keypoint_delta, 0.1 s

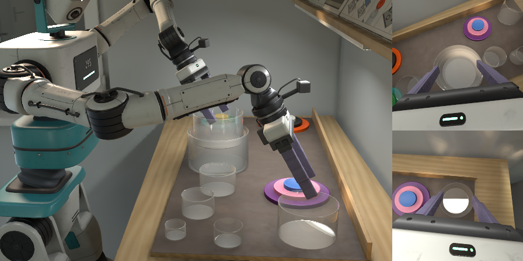R 235 460 1003, 47 88 -8, -18 0 -98, 90. L 55 426 1429, 51 84 -18, -33 0 -95, 119. Base. Camera 603, -1 32 95, 100 2 0

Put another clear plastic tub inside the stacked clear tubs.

R500500500 L499529500498500496502500504 B500500500
